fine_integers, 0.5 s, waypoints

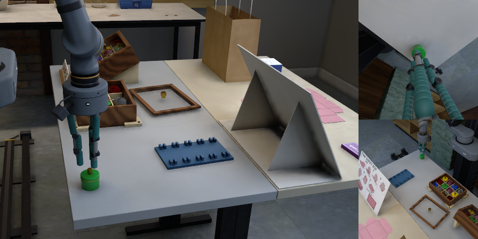R 321 -240 877, 1 0 -100, 100 -3 1, 27. Base. Camera 231 -1197 1435, 28 86 -42, 96 -29 5
32098,-24004,87747,22566,21831,140,2666,0,0,0

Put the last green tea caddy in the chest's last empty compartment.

32092,-24408,87220,22516,21788,30,2668,2,69,2
